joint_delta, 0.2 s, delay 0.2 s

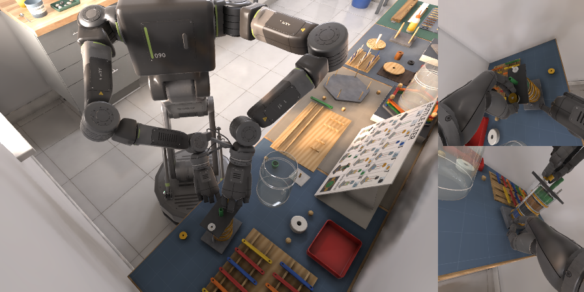R joints 70 1 -121 88 -165 68 -69, 432 97 10, 19 5 -98, 96 21 20, 0, tips 32 78 95, 29 110 121, 6 40 64, -10 37 59, -22 37 54. L joints 101 40 -121 105 54 -43 67, 512 146 169, 0 0 -100, -95 31 0, 22, tips 15 -27 124, 23 -65 125, 6 -64 125, -10 -40 66, -21 -39 59. Torso joints 375. Base. Camera 865 92 893, -61 4 -79, 9 100 -2

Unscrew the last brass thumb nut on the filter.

R500499500495517492490500t500500500i500490504m500500501r500500500l500500501 L442384586465494114956482t502485496i499506498m499507497r500500496l501500496 T499 B500500500
